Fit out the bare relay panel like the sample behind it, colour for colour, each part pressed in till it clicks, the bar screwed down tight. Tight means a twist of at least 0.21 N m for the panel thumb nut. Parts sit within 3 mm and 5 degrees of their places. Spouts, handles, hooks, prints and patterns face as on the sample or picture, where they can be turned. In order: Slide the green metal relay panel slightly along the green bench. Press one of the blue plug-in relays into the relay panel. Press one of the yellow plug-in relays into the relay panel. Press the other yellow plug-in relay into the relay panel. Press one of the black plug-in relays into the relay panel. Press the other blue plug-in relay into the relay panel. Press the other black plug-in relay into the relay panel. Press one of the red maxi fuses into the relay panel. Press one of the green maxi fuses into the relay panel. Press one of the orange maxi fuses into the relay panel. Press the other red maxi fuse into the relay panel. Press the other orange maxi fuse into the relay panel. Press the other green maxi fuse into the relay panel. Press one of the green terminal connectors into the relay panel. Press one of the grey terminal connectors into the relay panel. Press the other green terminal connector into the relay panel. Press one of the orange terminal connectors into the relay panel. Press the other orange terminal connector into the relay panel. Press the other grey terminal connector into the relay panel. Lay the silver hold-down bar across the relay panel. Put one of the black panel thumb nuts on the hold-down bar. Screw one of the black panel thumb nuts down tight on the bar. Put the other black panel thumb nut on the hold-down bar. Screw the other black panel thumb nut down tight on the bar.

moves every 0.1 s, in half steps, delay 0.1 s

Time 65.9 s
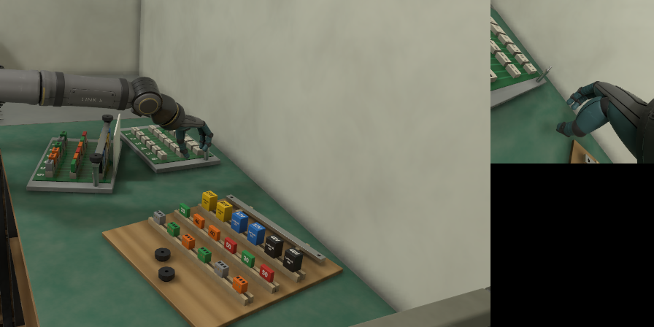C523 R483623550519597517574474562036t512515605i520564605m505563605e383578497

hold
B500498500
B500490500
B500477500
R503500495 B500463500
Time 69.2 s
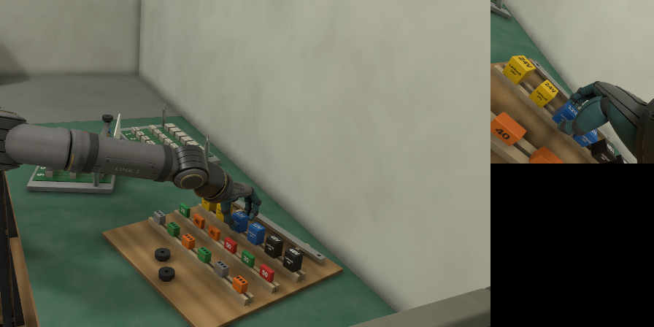C523 R512635493519597517574474562027t512520605i520560605m505559605e413583442

Rt500506500i500494500m500495500
Ri500494500m500495500
Rt500500499m500495500
Rt501506498i500498499m500499499
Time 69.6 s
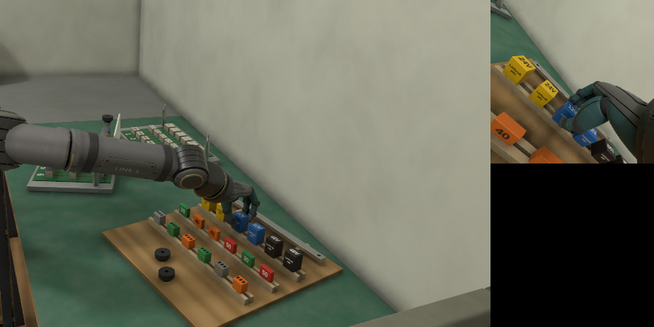C523 R512635493519597517574474562020t512522605i520555606m505555606e413583442

Rt501511497i499497499m500498499
Rt502515496i499496498m500497498
hold
Rt501512497i500494498
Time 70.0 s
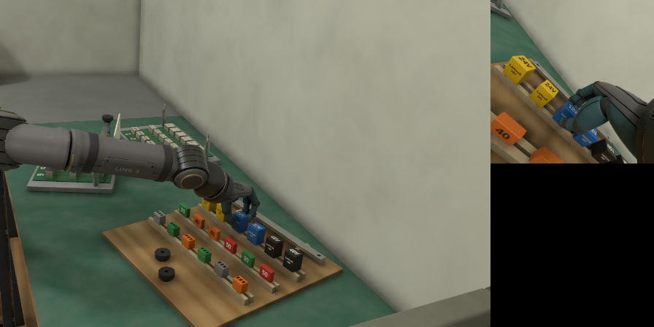C523 R512635493519597517574475562019t513524604i520555605m506555605e413583442

hold
R500498502
hold
hold
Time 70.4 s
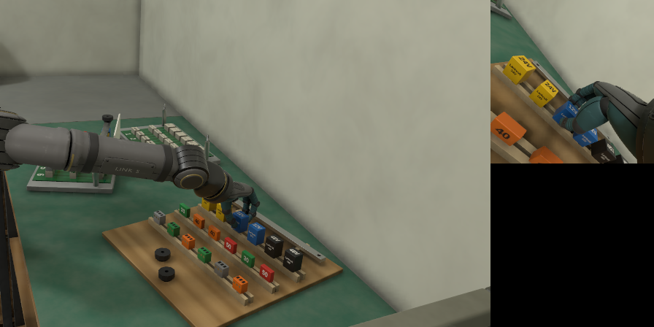C523 R512635493519597517574475562019t513524605i521555605m506555605e413583443

R499470504
R496442511
R488418533500502500500
R479418559
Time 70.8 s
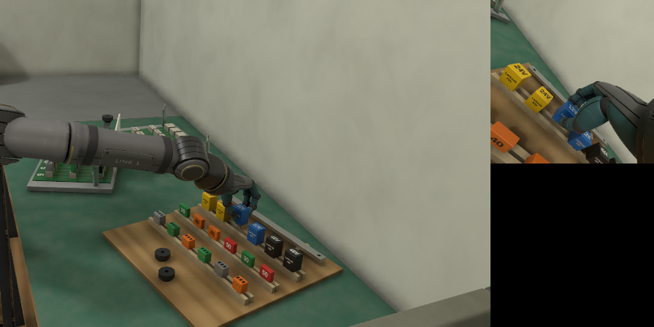C523 R512628495519597517574474562018t512524604i521555605m506555605e412578443

R468436590500504500500
R462458607
R456478620500504500500
R454490623500504500500
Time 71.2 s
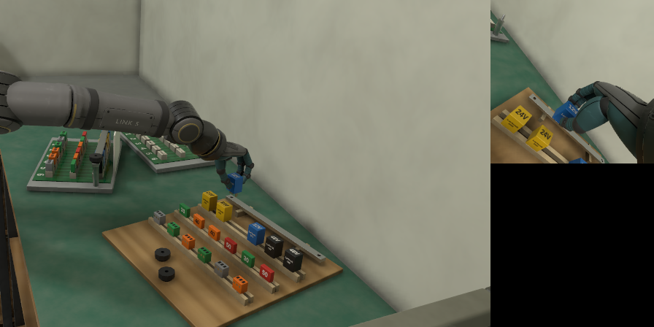C523 R506619511520597516575475561018t512524604i521555605m506555605e411567449

R455494625500506500500
R456494622500506500500
R456494622502506500500e490466585
R454494623502506500500e491480581
